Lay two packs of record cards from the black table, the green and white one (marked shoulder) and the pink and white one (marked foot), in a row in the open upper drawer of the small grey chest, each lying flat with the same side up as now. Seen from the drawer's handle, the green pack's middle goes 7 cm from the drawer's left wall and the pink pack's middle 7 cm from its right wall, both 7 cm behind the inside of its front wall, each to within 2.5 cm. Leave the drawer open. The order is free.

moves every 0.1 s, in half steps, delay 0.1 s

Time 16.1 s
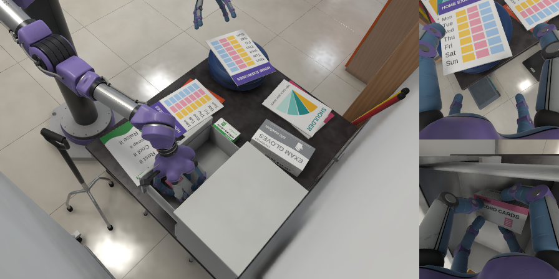C560 R507751343531590471501530595055t500473675i548495678m495547678r474500674 L534763560531567432438460433196t500610679i610500679m500390679r390500679

Ri492504498m504493498
Rt500495502i496504499m504496499r494500502
Rt500481503i504504500m504504500r480500504
Rt500473503i511504501m504511501r469500504
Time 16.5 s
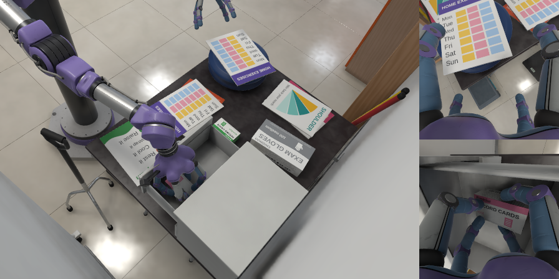C560 R507751343531590471501530595056t500472676i547495678m495547678r473500675 L534763560531567432438460433196t500610679i610500679m500390679r390500679

Rt500473502i512504501m504512501r472500503
Ri510504501m504511501
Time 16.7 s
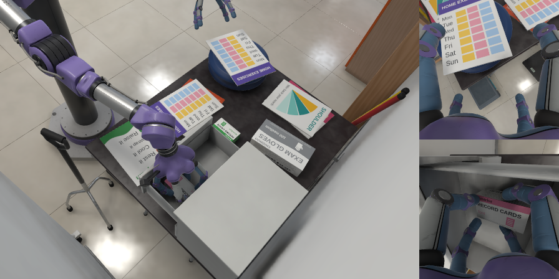C560 R507751343531590471501530595077t500456678i552497678m497552678r457500678 L534763560531567432438460433196t500610679i610500679m500390679r390500679

Rt500493500i505502500m502505500
Ri501501500m501501500
